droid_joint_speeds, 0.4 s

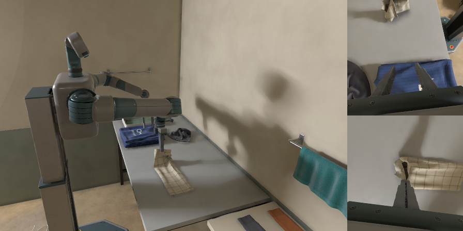R joints 85 -4 -115 83 -94 73 -90, 533 96 119, 1 -14 -99, 1 -99 14, 3. L joints 73 71 -94 98 103 -61 -69, 528 414 160, 0 -38 -93, -100 -1 0, 59. Torso joints 839. Base. Camera 100 -1212 900, 34 87 -36, 93 -36 2

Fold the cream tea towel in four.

[0.12, 0.48, 0.07, 0.51, -0.09, -0.18, 0.02, 1.00, 0.00, 0.00, 0.00, 0.00, 0.00, 0.00, 0.00, 0.54, 0.000, 0.000, 0.000, 0.000]
